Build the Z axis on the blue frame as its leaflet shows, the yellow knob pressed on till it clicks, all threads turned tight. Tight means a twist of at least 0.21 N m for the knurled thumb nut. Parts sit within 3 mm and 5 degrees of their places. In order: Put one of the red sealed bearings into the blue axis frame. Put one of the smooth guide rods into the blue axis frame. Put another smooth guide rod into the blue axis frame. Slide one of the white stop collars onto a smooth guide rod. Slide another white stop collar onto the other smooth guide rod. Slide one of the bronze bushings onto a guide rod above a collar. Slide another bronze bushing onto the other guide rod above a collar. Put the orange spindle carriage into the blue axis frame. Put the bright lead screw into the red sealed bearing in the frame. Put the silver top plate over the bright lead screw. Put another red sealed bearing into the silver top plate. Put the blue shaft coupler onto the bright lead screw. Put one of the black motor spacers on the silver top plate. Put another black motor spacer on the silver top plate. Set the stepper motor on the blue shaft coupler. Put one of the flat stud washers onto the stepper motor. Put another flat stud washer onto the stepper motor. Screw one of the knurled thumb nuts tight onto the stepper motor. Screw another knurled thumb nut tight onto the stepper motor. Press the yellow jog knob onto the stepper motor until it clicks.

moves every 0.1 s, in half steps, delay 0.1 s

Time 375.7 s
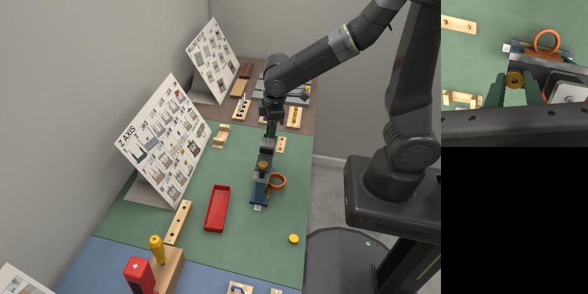C542 R538658440500600500502500400026e596533411

hold
R502500501
hold
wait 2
R503500499500452500500
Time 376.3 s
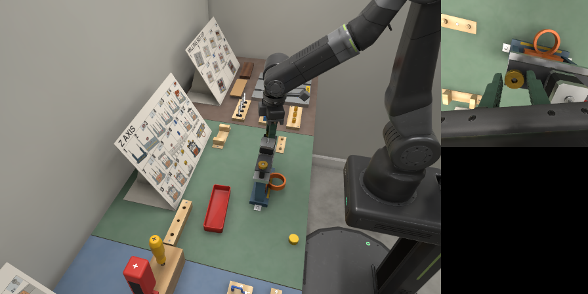C542 R538658440500600500503500400035e596533412

R503500499500402500500
R500498500500380500500
R500498500500378500500
R502498501500376500500
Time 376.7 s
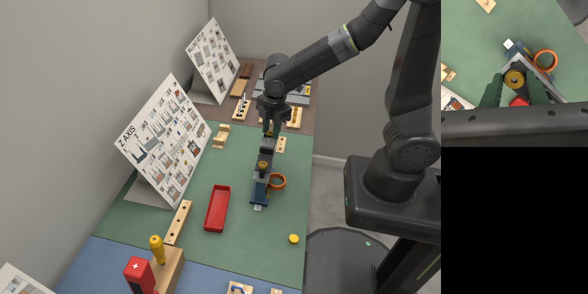C542 R538658440500600500565500424035e596533411

R503500499500376500500
R503500499500378500500
R500500500500378500500
R500498500500378500500
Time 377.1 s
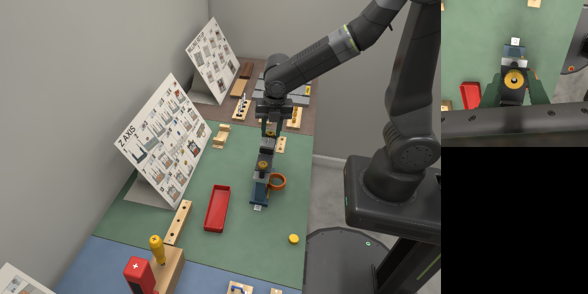C542 R538658440500600500600500504035e596533411

R502498501500378500500
R503498499500378500500
R500500500500378500500
R500500500500378500500
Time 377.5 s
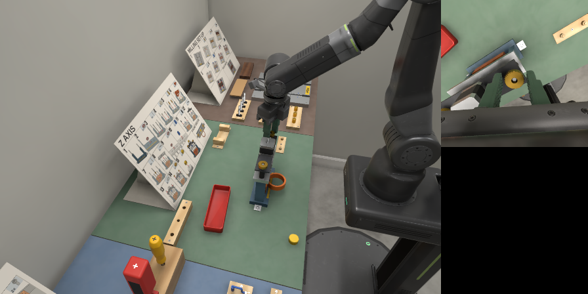C542 R538658440500600500559500581035e597533411

R502500501500378500500
R503498499500378500500
R503498499500378500500
R500500500500378500500
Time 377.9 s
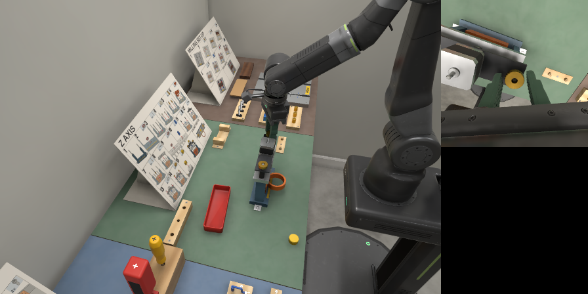C542 R538658440500600500474500596035e596533411

R500500500500378500500
R500500500502378501500
R503498499502378501500
R503498499500378500500
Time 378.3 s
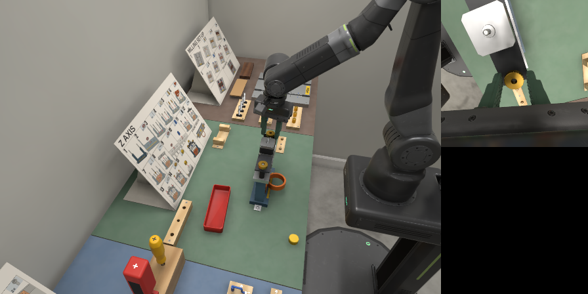C542 R538658440500600500408500539035e596533412

R502498501500378500500
R502500501500378500500
R503500499500378500500
R501500498500378500500
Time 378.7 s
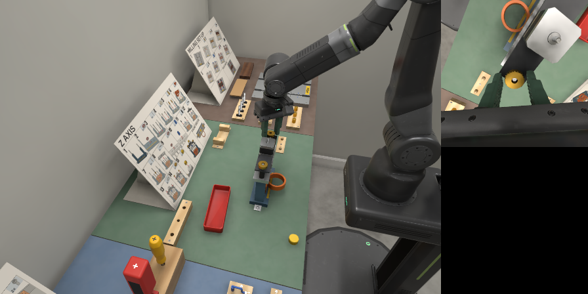C542 R538658440500600500412500453035e596533412

R500498500500386500500
R500498500500428500500
R502500501500472500500
hold
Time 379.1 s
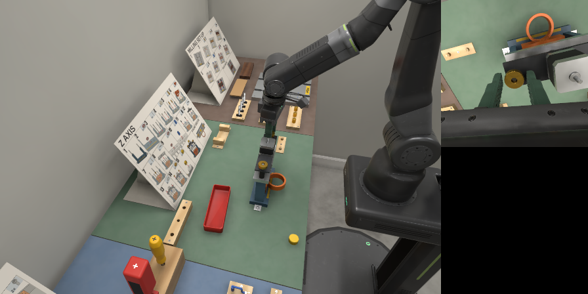C542 R538658440500600500459500409035e596533411

hold
R503498499500502500465
hold
hold
R500500500
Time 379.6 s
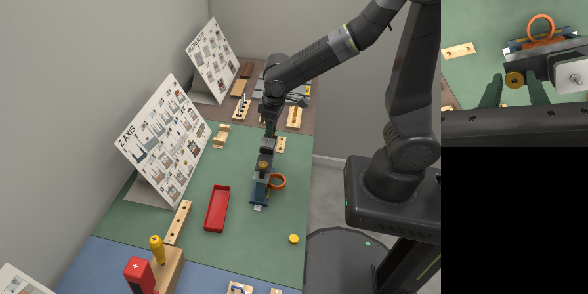C542 R538658440500600500459500409035e596533411

hold
hold
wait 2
R500500500502550501500
R500500500502600501500
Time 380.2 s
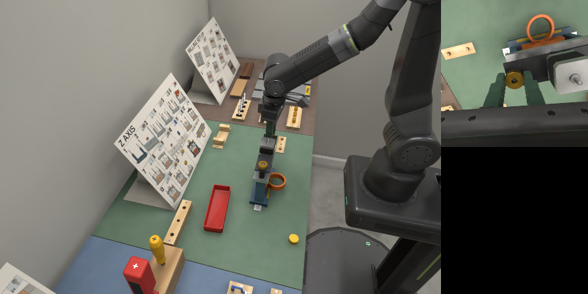C542 R538658440500600500459500409027e596533412

R500500500500620500500
R500500500500620500500
R500500500502622501500
R500500500502622501500
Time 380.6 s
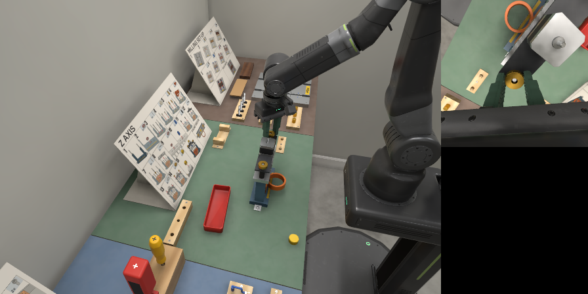C542 R538658440500600500406500465027e596533412

R502500501500622500500
R502500501500622500500
R502500501500624500500
R502500501500624500500
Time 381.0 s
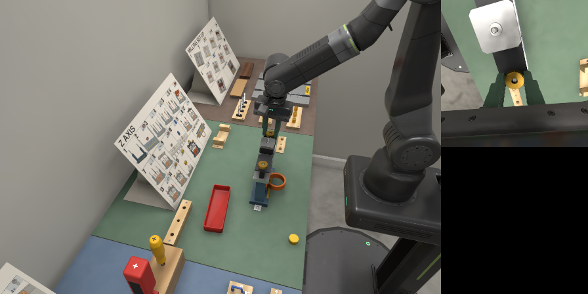C542 R538658440500600500414500552027e596533411

R502500501500622500500
R503500499500622500500
R503500499500622500500
R503500499500622500500
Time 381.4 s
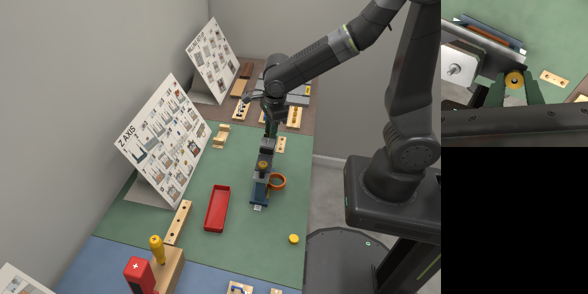C542 R538658440500600500487500599026e596533411

R503500499500622500500
R503500499500622500500
R503500499500622500500
R503500499500622500500
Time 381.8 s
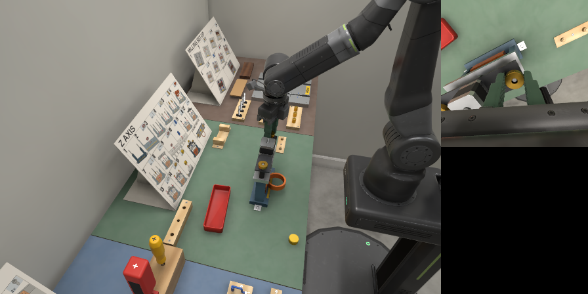C542 R538658440500600500570500572026e596533412

R503500499500622500500
R501500498500624500500
R501500498500624500500
R501500498500622500500
